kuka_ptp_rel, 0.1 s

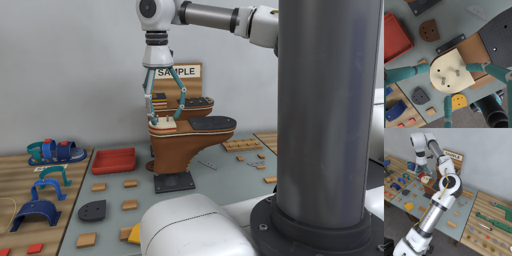R joints 128 20 -101 68 -66 99 24, 625 -27 240, 0 0 -100, -93 -38 0, 73, tips 0 -43 200, 37 22 200, -37 21 200. Torso joints 212. Base. Camera -55 122 485, 87 -32 -38, -34 -94 0

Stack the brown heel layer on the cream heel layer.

PTP_REL {A1 -0.60, A2 -2.01, A3 0.19, A4 -3.66, A5 -0.37, A6 0.51, A7 -5.14}
GRIP(72.7)
